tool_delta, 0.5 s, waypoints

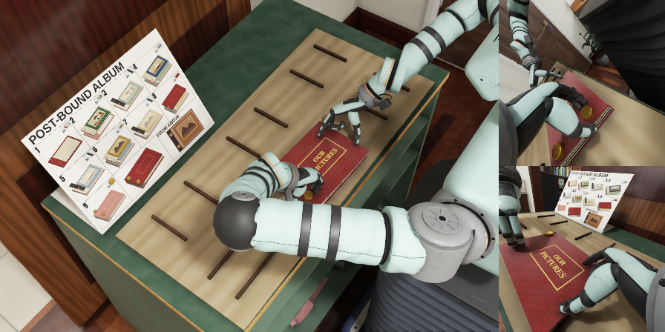R 149 1178 886, -17 82 -55, -95 1 30, 53, tips 13 -5 103, 13 87 104, 6 36 62. L 60 1175 720, 1 100 0, -76 1 -64, 37, tips 12 -14 104, 20 -64 105, 5 -64 105. Base. Camera 1226, -5 82 57, 100 6 0

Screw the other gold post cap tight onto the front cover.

R498500502499500499497t495503500i499501500m500500500 L499495498503497379499t500500500i500500500m501500500 B500500500
